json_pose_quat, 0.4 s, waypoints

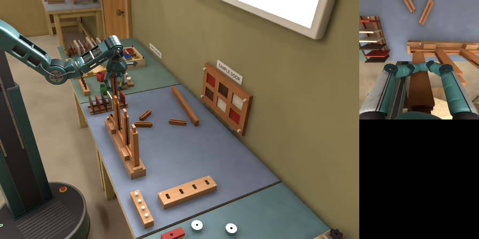R 280 437 241, 0 -10 -100, 66 -75 8, 12, tips 0 -7 146, 7 4 148, -25 14 153. Base. Camera 1337 -292 939, -54 62 -57, 73 68 4
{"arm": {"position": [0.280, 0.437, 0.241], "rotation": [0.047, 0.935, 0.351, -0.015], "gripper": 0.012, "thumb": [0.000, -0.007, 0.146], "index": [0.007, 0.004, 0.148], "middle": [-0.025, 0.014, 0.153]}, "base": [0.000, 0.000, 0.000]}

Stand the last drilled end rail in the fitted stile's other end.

{"arm": {"position": [0.248, 0.424, 0.210], "rotation": [0.048, 0.936, 0.347, -0.016], "gripper": 0.000, "thumb": [0.000, 0.005, 0.138], "index": [-0.014, -0.008, 0.130], "middle": [0.012, -0.007, 0.129]}, "base": [0.000, 0.000, 0.001]}
